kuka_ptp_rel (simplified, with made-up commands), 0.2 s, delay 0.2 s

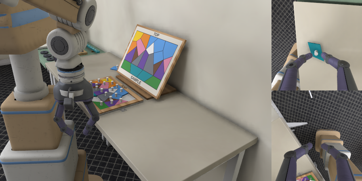R joints 97 60 -123 135 -67 -17 -19, 236 -341 156, 0 0 -100, -100 0 0, 23, tips 0 -20 146, 0 20 146. L joints 47 99 -134 116 -3 -19 -61, 10 510 42, 1 0 -100, 83 56 1, 24, tips 0 20 146, 0 -20 147. Torso joints 642. Base. Camera 343 -848 528, 7 89 -45, 100 -7 2

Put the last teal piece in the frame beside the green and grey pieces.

L: PTP_REL {A1 0.02, A2 -0.16, A3 0.01, A4 0.20, A5 -0.03, A6 -0.31, A7 0.14}
L: GRIP(23.6)
